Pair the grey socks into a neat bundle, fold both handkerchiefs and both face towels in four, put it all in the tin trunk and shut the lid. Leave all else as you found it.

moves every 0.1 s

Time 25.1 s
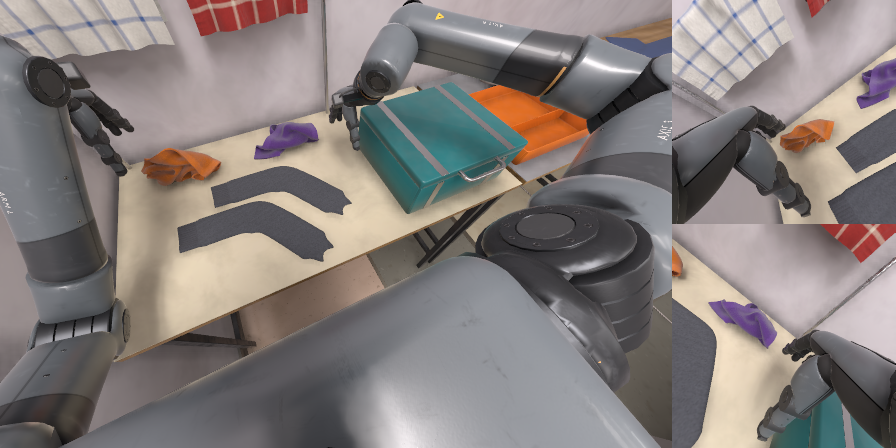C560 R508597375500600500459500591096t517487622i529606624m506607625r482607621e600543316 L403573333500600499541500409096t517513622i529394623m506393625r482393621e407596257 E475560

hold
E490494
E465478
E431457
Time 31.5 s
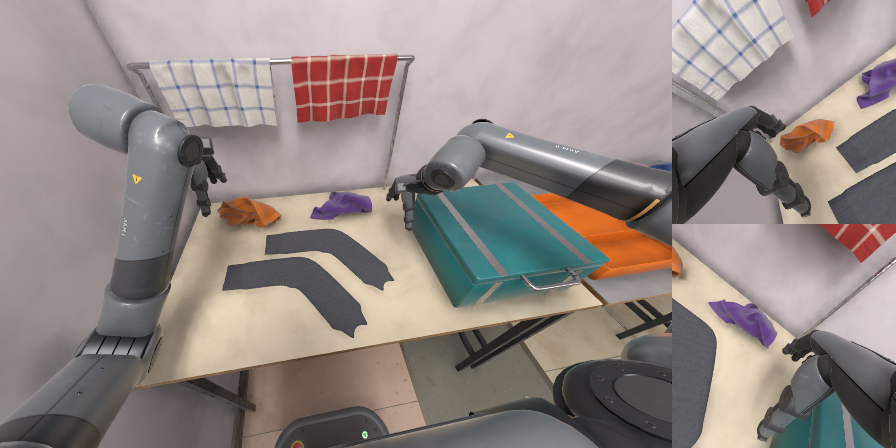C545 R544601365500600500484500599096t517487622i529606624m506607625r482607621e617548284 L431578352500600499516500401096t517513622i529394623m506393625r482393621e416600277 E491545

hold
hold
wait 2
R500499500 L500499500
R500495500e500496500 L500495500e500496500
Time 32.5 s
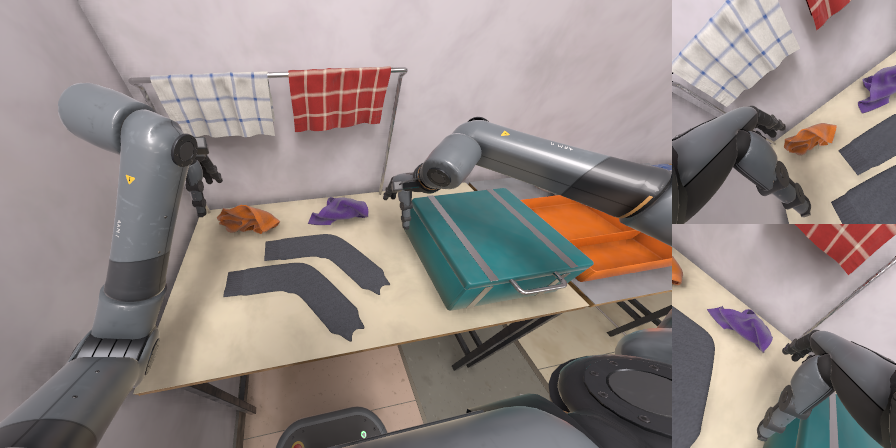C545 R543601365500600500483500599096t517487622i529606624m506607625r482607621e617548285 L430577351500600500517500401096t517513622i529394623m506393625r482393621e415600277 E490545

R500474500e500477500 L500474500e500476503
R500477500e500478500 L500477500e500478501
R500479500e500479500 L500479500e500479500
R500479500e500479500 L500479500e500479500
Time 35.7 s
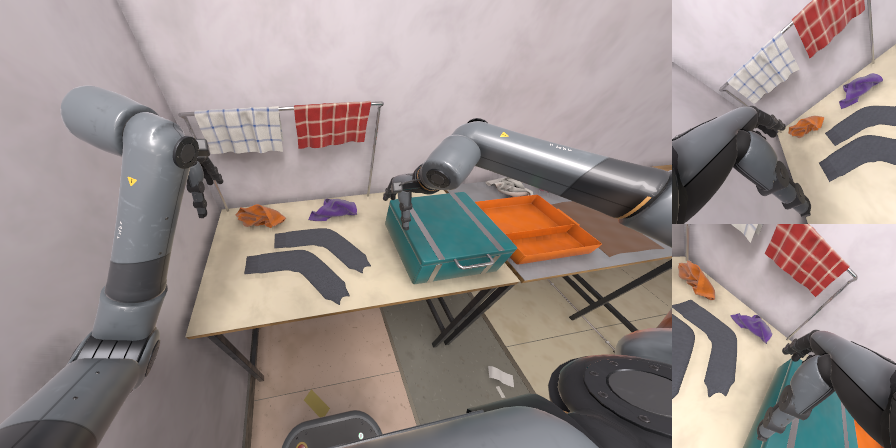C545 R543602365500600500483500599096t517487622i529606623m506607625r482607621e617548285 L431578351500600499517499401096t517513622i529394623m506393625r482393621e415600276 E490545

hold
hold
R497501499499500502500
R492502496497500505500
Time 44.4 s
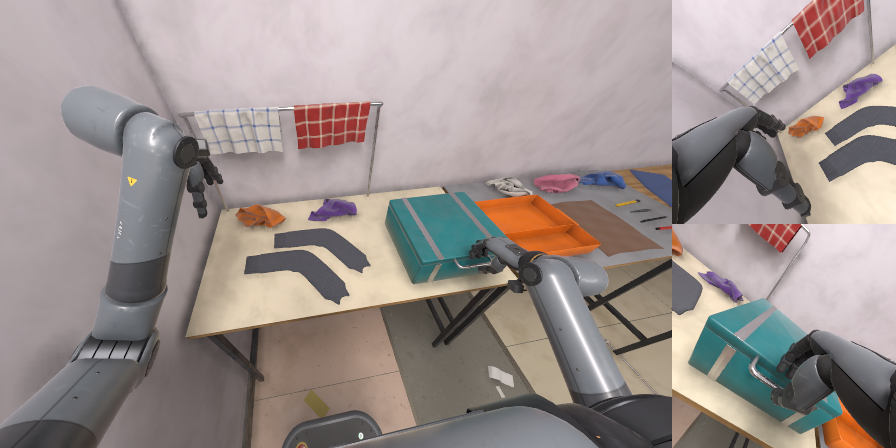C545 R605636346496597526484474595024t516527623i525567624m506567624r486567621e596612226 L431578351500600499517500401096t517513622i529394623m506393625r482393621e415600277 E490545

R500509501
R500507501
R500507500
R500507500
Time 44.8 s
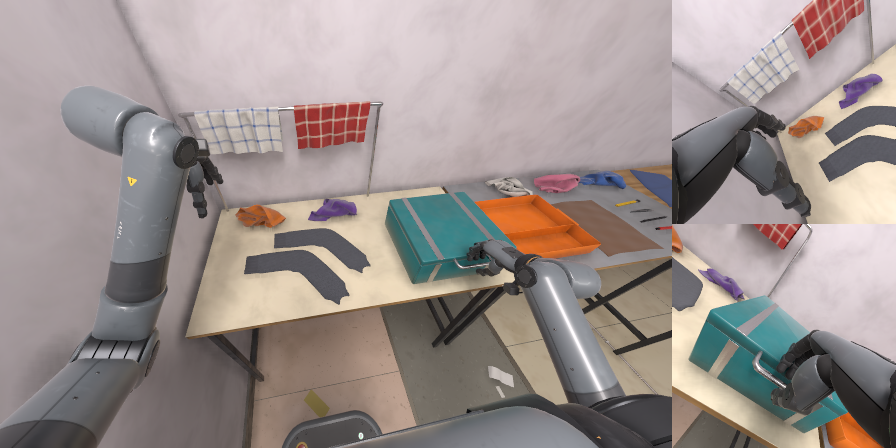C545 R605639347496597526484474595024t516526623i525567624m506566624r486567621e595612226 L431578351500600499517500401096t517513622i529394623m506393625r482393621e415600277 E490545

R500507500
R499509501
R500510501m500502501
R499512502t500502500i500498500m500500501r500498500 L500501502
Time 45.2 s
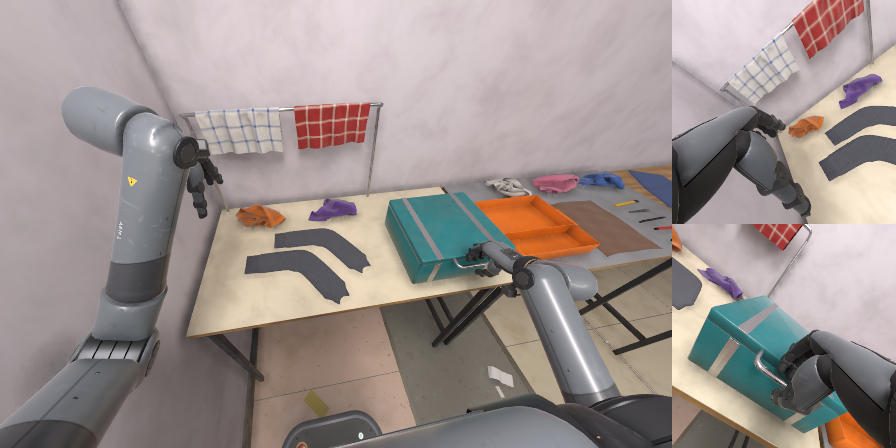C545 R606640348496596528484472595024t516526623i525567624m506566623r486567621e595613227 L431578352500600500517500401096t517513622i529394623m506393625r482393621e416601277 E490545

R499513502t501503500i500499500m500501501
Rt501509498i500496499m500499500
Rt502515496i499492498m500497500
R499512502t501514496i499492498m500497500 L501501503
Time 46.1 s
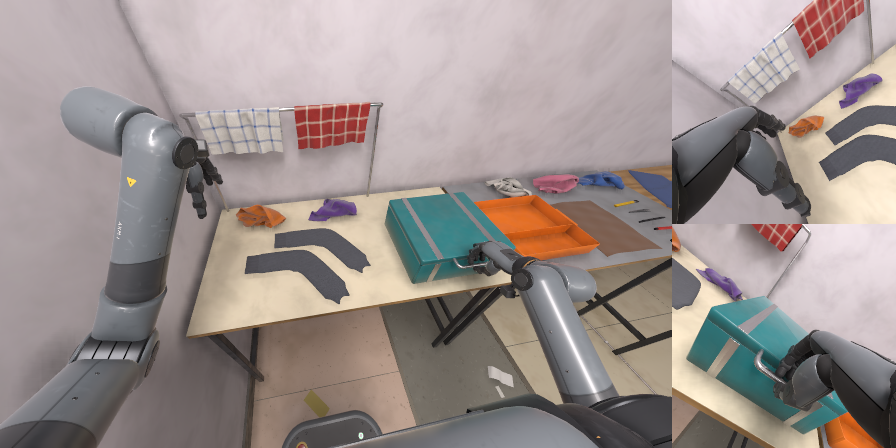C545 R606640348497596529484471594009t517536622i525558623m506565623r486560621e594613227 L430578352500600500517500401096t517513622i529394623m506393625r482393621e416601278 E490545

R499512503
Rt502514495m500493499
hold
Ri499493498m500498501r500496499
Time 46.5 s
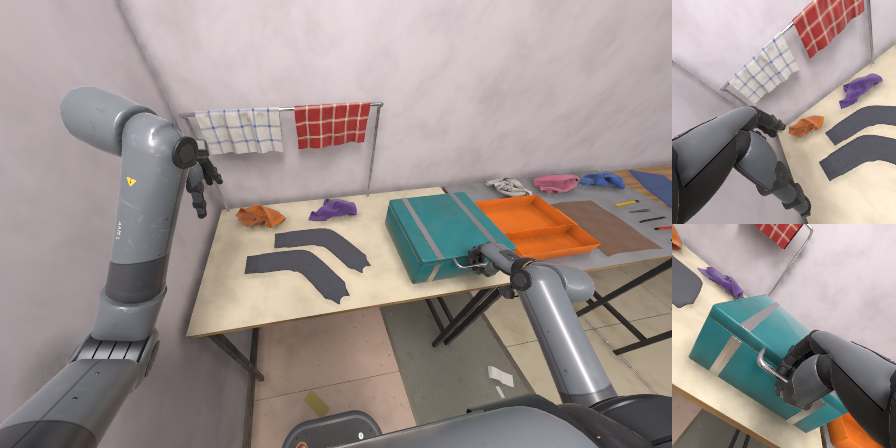C545 R605642348496596528484472595003t517538621i525558622m506558622r486560621e594613226 L430578352500600500517500401096t517513622i529394623m506393625r482393621e415601277 E490545

hold
R500506503 L501501502
Rt502514495i499493498r500496498 L502501503
hold
hold
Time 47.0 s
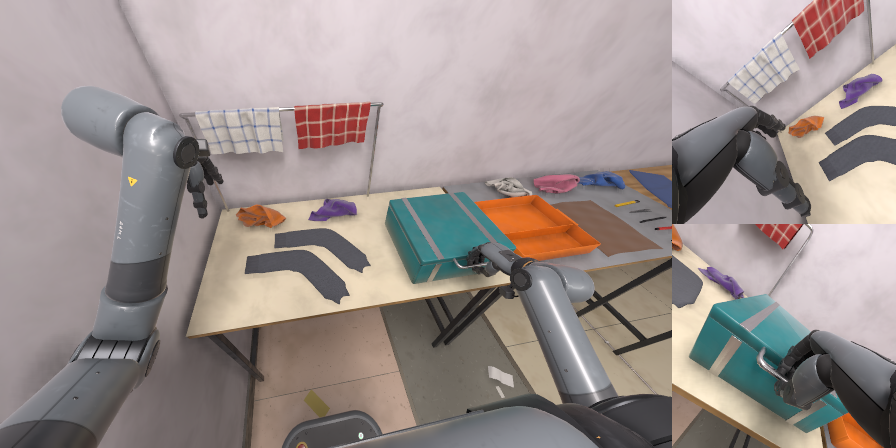C545 R605642348496596528484472595002t517539621i524557623m506557623r486559621e594613226 L431578352500600500517500401096t517513622i529394623m506393625r482393621e416600277 E490545

Ri499493497m500500501
R500505503 L500501502
hold
Rt501511496i499493498m500501500
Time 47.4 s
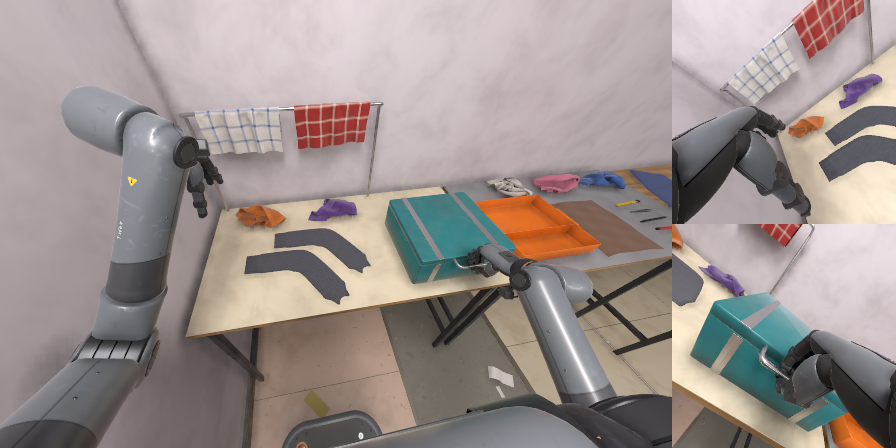C545 R605643347496596527484473595000t518542620i524554622m506554622r486557620e594613226 L431578352500600500517500401096t517513622i529394623m506393625r482393621e415600277 E490545

R499499502
R499495502
R500491501500500500500t501511496i499493497m500501500
R500484501502500500500
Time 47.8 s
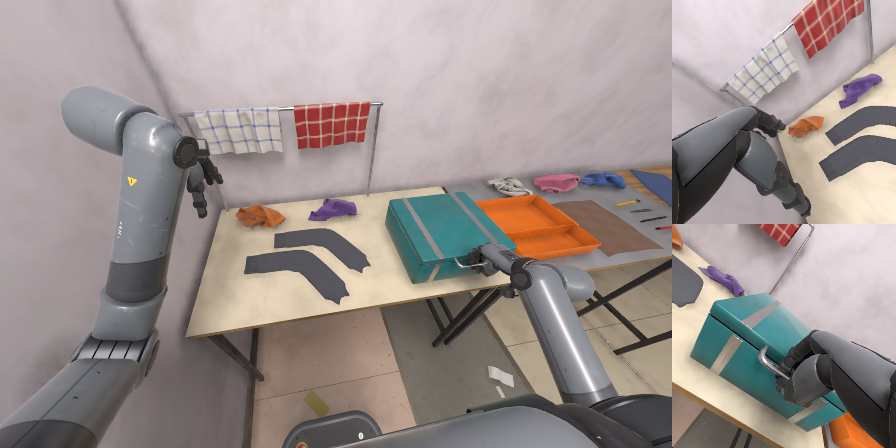C545 R605642347496596526484473595000t517543620i524554622m506554622r487557620e594613226 L430578351500600499517500401096t517513622i529394623m506393625r482393621e415600277 E490545

R499479502502500501500
R499475503503500501500i500494498m500500501
R499473504503500500500t502509497m500499500r500499500
R499469505503500500500
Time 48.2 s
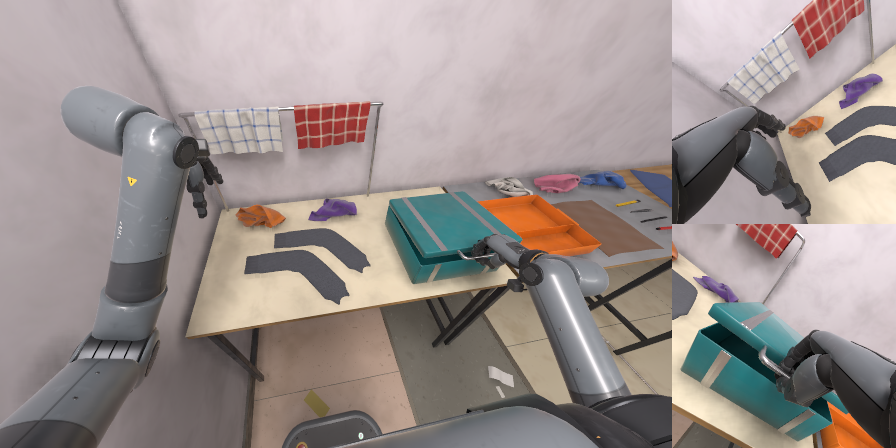C545 R605632348495595530484469594000t517544620i524554623m506555623r487556620e596612226 L430578351500600499517500401096t517513622i529394623m506393625r482393621e415600277 E490545

R499467507504500501500t502510497m500498500
R498466508504500501500i499493498e504500510
R498467509504500501500t502512495m500498499
R498468511504500501500t502512495i499492497m500498499
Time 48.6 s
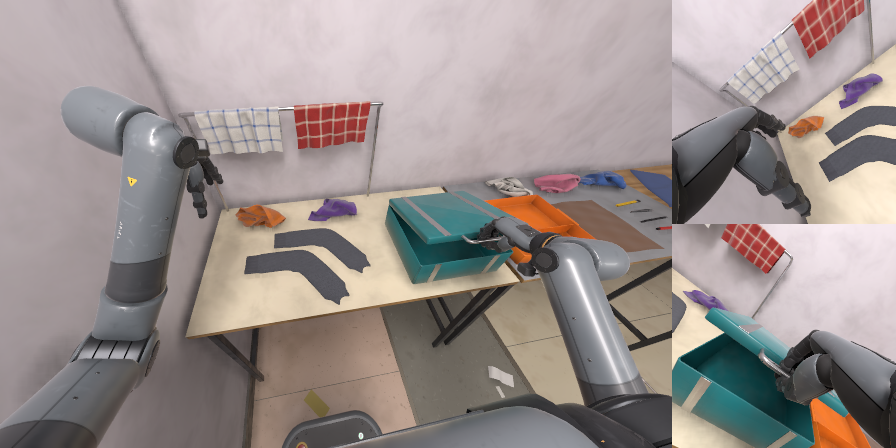C545 R604618352494593536485464592000t517545621i524554623m506554623r487556620e598611230 L430578351500600499517500401096t517513622i529394623m506393625r482393621e415600276 E490545

R498468512504500500500i499491497
R497469513504500500500t502512495
R497469514505500501500m500498499
R497470515505500501500
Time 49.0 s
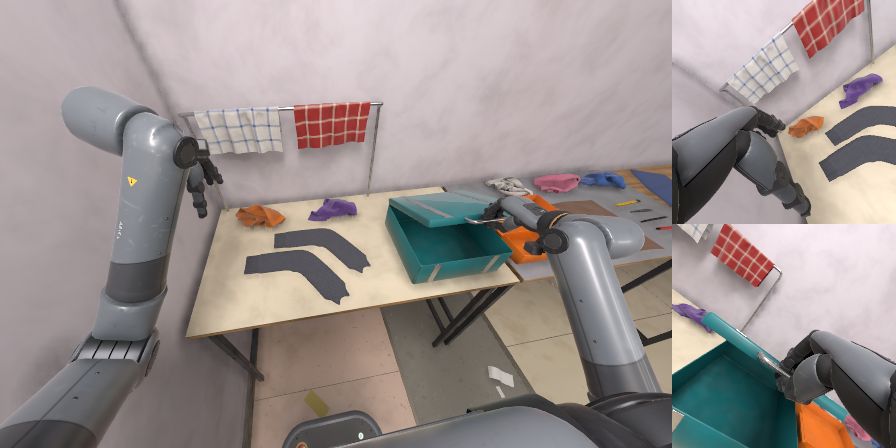C545 R603607357493591540485459590000t517545621i524554624m506554623r487556620e601610237 L430578351500600499517499401096t517513622i529394623m506393625r482393621e415600276 E490545

R497470516504500500500
R497471517504500500500
R497471518505500501500
R496472519505500501500
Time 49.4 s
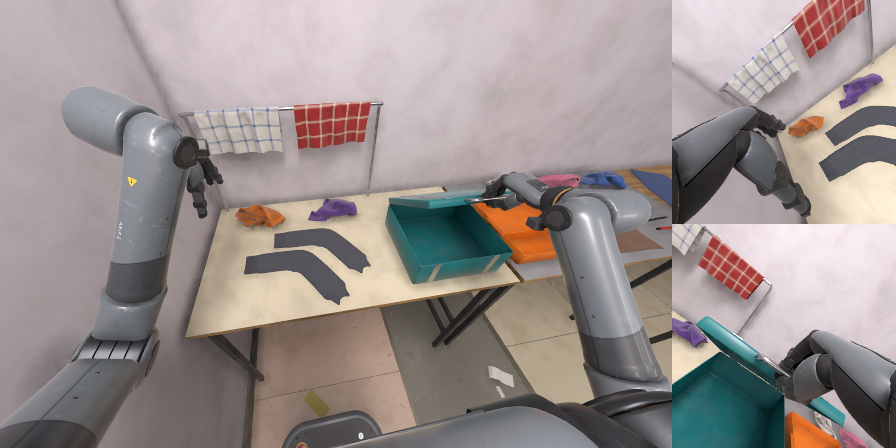C545 R602593366492588546485453587000t517545621i524555624m506553623r487556620e604608247 L430578351500600499517499401096t517513622i529394623m506393625r482393621e415600276 E490545

R496473520505500500500t502512495i499490496
R496476519504500500500
R497479517504500500500
R497483513503500500500m500497499
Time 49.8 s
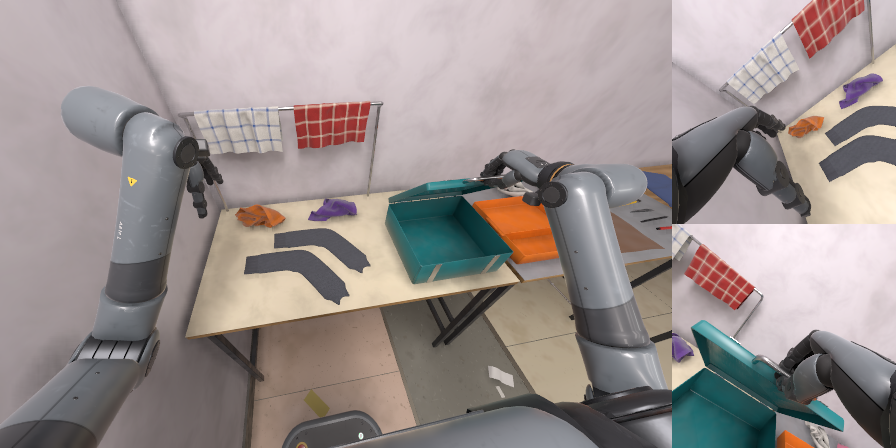C545 R600584375491586551486448584000t517545621i524554624m506553623r487556620e606605257 L430578351500600499517499401096t517513622i529394623m506393625r482393621e415600276 E490545

R498486509503500500500
R499491504t503513495r500500501
hold
R500496497r500499500
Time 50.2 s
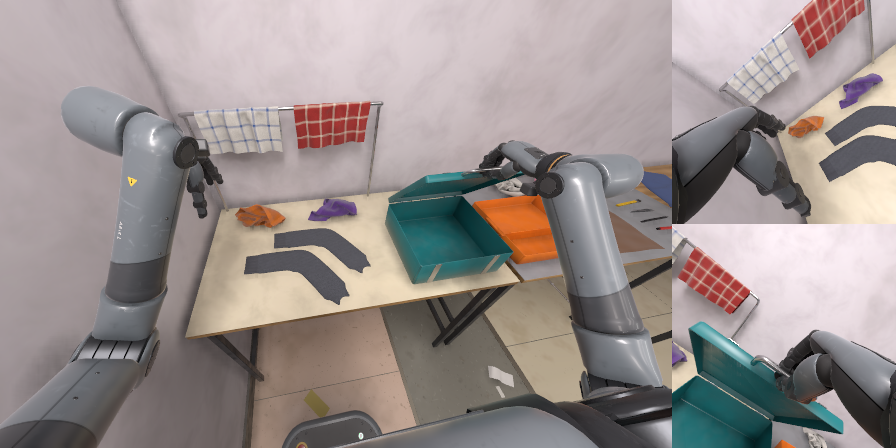C545 R600581378491585553486447583000t517545621i524555624m506553623r487557621e606604260 L430578351500600499517499401096t517513622i529394623m506393625r482393621e415600276 E490545

Rr500497499
R500496499
R498492506502500500500
R497488515503500501500
R496484522503500501500
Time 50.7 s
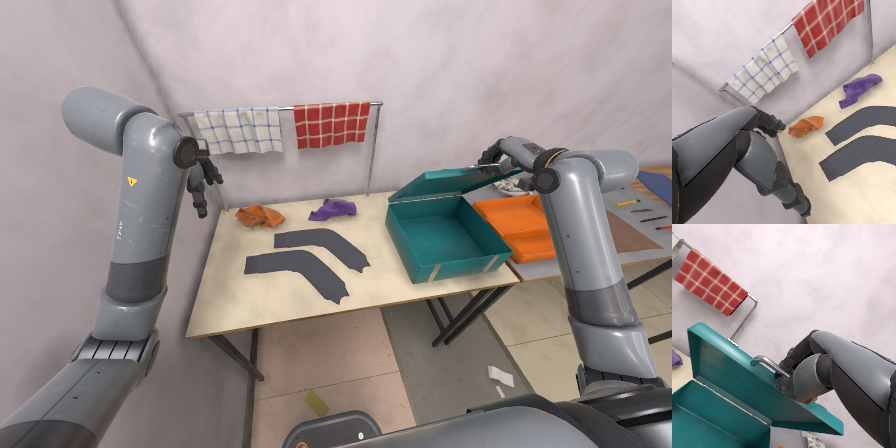C545 R599580381491584554486445583000t517545621i524554624m506553623r487556621e606603263 L430578351500600499517499401096t517513622i529394623m506393625r482393621e415600276 E490545

R495482525504500500500t502514494i499489496
R495483527504500500500m500497499
R494484529504500501500
R494485529505500501500
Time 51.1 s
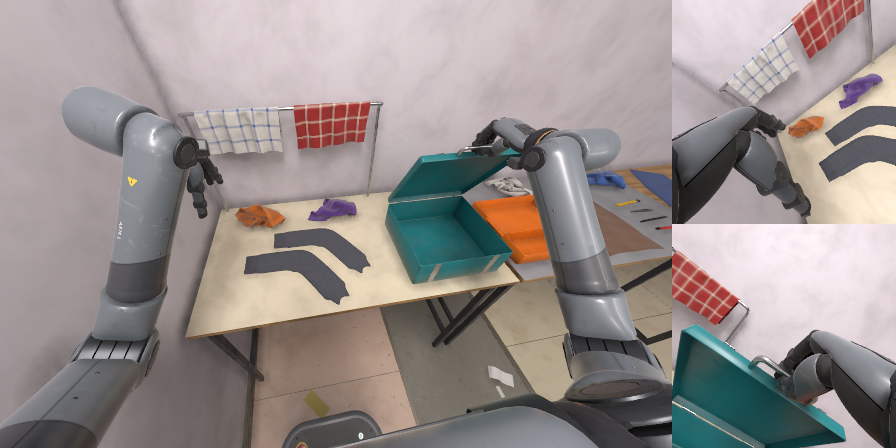C545 R597572394490581558486441579000t516545621i524554624m506553623r487555621e605599275 L430578351500600499517500401096t517513622i529394623m506393625r482393621e415600276 E490545

R494486529505500501500r500498499
R494487530505500501500 L499500499
R494488531505500500500
R494490531505501500500i499489495
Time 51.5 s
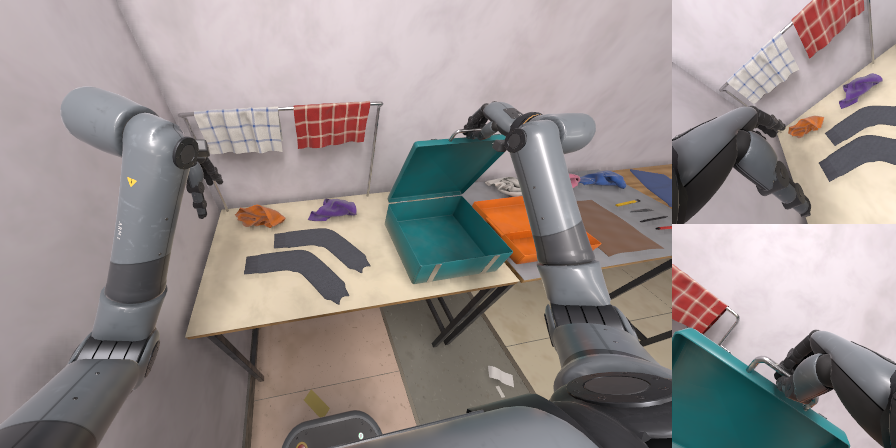C545 R595567408489577563487436575000t516545621i524554624m506553623r487554620e601595285 L430578351500600499517500401096t517513622i529394623m506393625r482393621e415600276 E490545

R494491530504501500500
R495493530504500501500 L500499499
R495494531505500501500
R494495532505500500500
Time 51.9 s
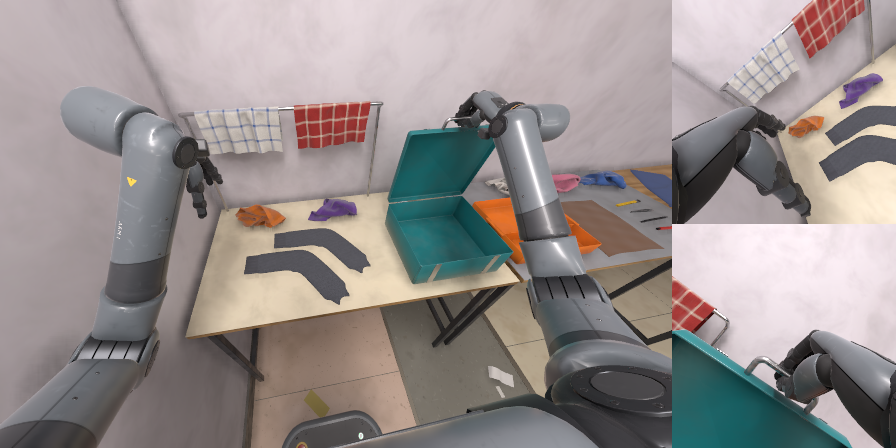C545 R593564422488573568488431572000t516545621i524553624m506553623r487554620e597590295 L430578351500600499517500401096t517513622i529394623m506393625r482393621e415600276 E490545

R494497532505500500500
R494498529504500501500
R495499525504500501500
R496500522504500500500r500500501
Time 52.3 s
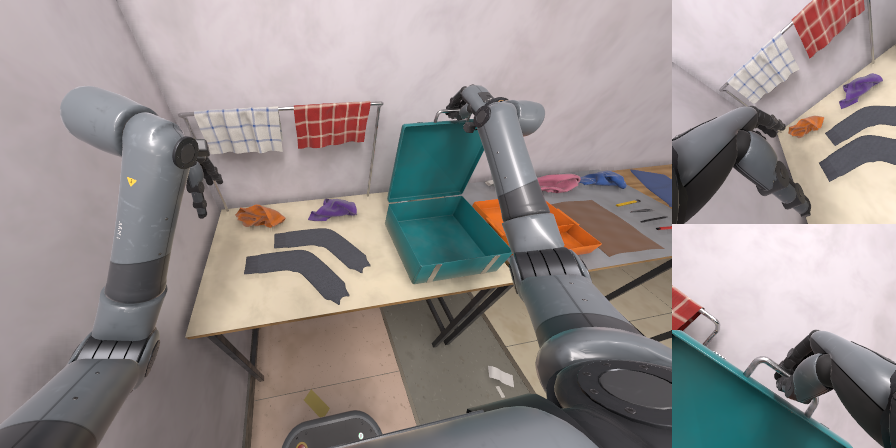C545 R590564435487569572488427568000t516545621i524553624m506553623r487553620e591584303 L430578351500600499517499401096t517513622i529394623m506393625r482393621e415600276 E490545

R496500519503501500500
R497500516502501500500r500499500
R497500512502500500500r500498499
R499500506
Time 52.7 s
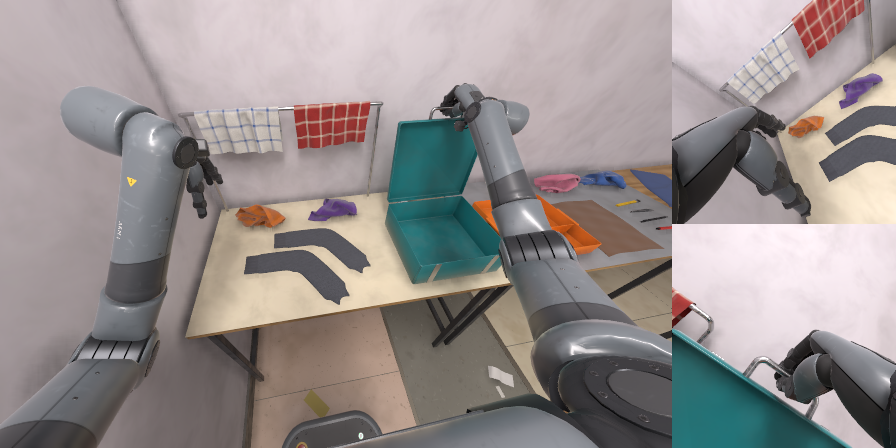C545 R589565443488566574489425565000t516545621i524553624m506553623r487553620e586580308 L430578351500600499517499401096t517513622i529394623m506393625r482393621e415600276 E490545

R500499501
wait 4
R499498499
hold
hold
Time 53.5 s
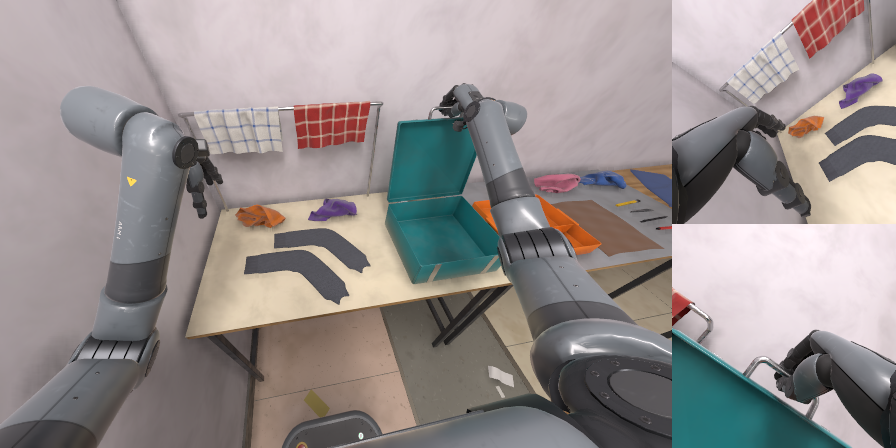C545 R589565443488566574489425565000t516545621i524553624m506553623r487553620e586579309 L430578351500600499517499401096t517513622i529394623m506393625r482393621e415600276 E490545

R498499504501500500500
R497500510
R497501512502500501500 L500500500
R496501513 L499500500
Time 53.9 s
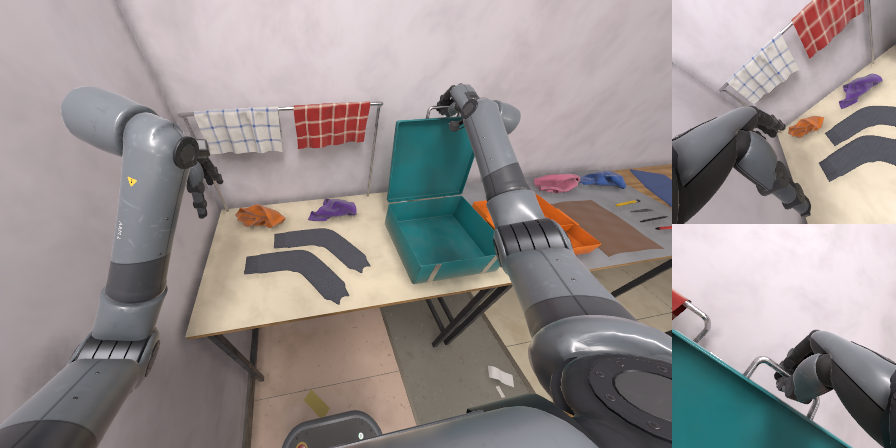C545 R588565448487564576490423563000t516545621i524553624m506553623r487552620e584576311 L430578351500600499517499401096t517513622i529394623m506393625r482393621e415600276 E490545

R496501512502500500500
R497501511
R498500506501500500500
hold
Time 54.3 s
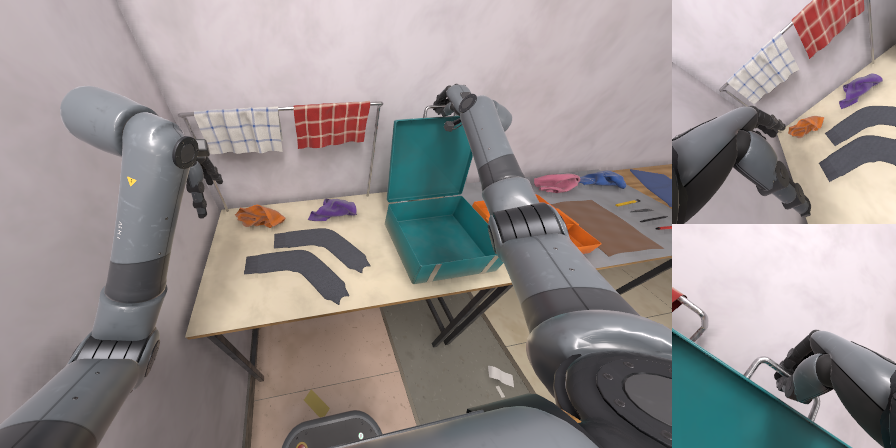C545 R587566452487563577489422562000t516545621i524553624m506553623r487552620e580571315 L430578351500600499517499401096t517513622i529394623m506393625r482393621e415600276 E490545

Rr500500501
Ri499489495
Rr500499500
Rr500497499
hold
R500498498 L500500499
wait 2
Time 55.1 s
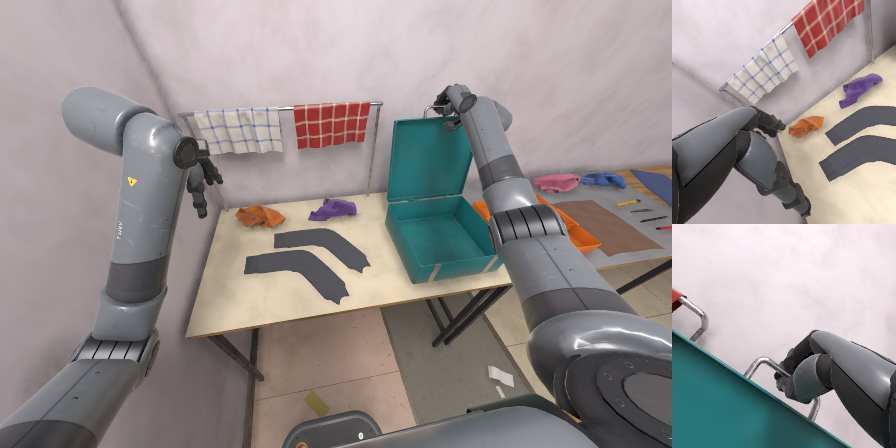C545 R587566452487563577489422562000t516545621i524553623m506553623r487551620e580571314 L430578351500600499517499401096t517513622i529394623m506393625r482393621e415600276 E490545

R500498499
hold
Rt502507497i500495498m500498499r500499500
Rt500501500i500499500m500499500r500501500
Rt500499500i500501500m500501500
Rt500499500i500501500m500502500r500502500
R500499500
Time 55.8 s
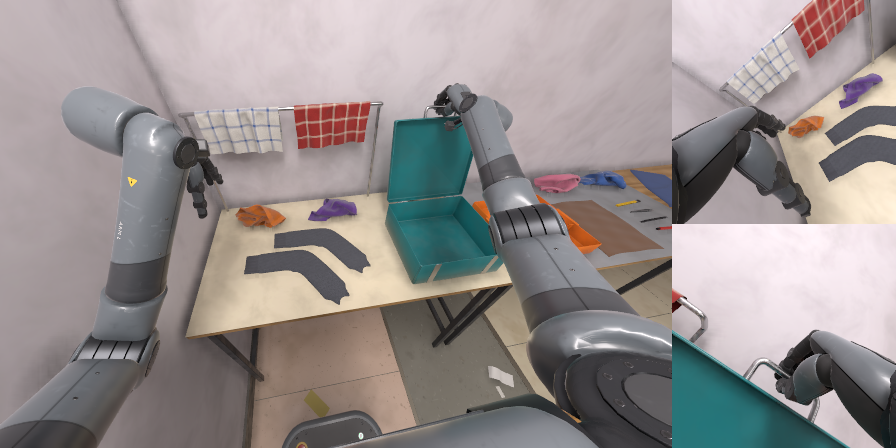C545 R587566452487563577489422562000t516542622i524554624m506553623r487552621e581571315 L430578351500600499517499401096t517513622i529394623m506393625r482393621e415600276 E490545

hold
Rt500499499i500502500m500503500r500502500
Rt500498499r500502500
Rr500502500
hold
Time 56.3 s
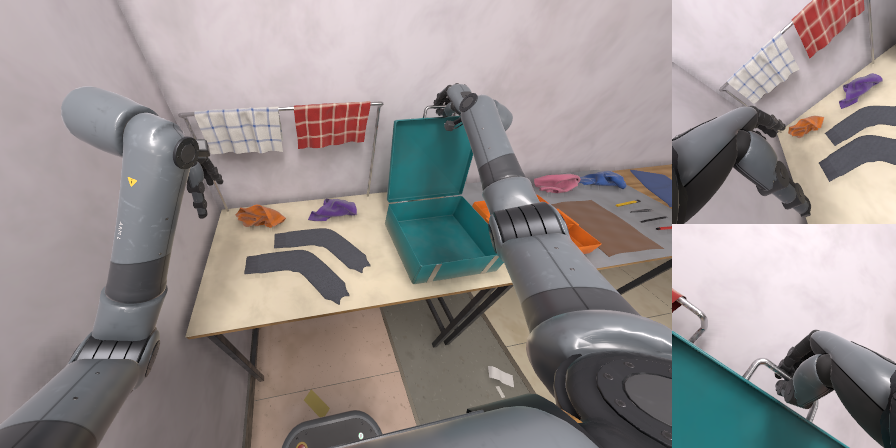C545 R587566452487563577489422562000t515540621i524556624m506557623r487556621e580570315 L430578351500600499517499401096t517513622i529394623m506393625r482393621e415600276 E490545

Rt501496501i500504500m500504500r499508500
R500499500t501494502i500505501m500504501r499509500
Rt501494502m500504501r499508499
Rt500495501i500503500m500502501r500502500
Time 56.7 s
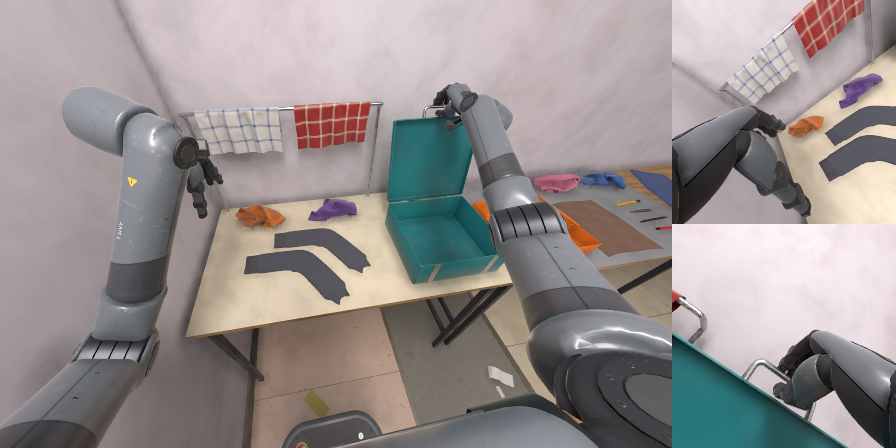C545 R587566452487563577489422562010t516535623i525561625m506561624r486564621e580570315 L430578351500600499517499401096t517513622i529394623m506393625r482393621e415600276 E490545

Rt500494501i500504500m500504501r500501500
hold
hold
hold
Rt501495500i500503500m500503500r500502500
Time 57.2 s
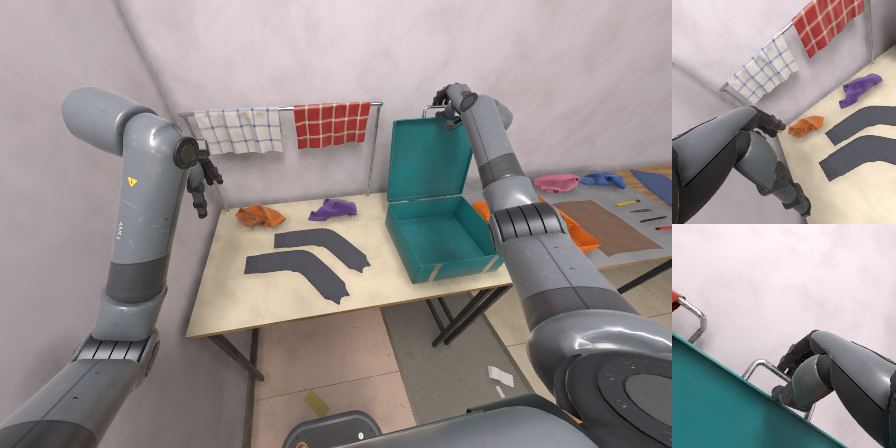C545 R587566452487563577489422562018t516530623i525565625m506565625r486565621e580570315 L430578351500600499517500401096t517513622i529394623m506393625r482393621e415600276 E490545

R500499501
Rt501494500i500502500
hold
Rt500493501i500502500m500502500r500503500
